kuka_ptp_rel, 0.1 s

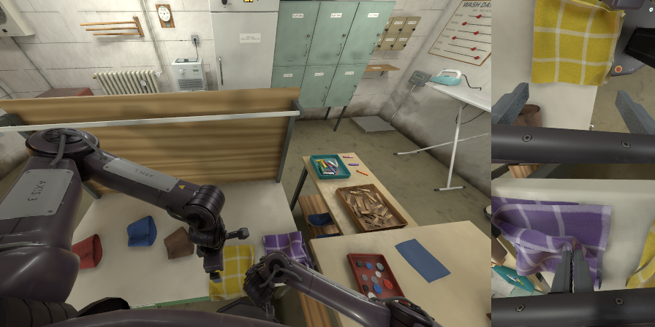R joints 20 23 -74 104 -67 -102 -57, 325 -69 840, 52 -29 -81, -16 89 -42, 2. L joints 91 38 -114 134 -71 -15 109, 280 125 959, -2 0 -100, -96 -28 2, 107. Torso joints 835. Base. Head 9 45. Camera 135 13 1549, 70 11 -70, 15 -99 0

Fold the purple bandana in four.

R: PTP_REL {A1 -0.02, A2 -0.04, A3 -0.31, A4 -0.03, A5 0.07, A6 -0.09, A7 0.23}
R: GRIP(3.5)
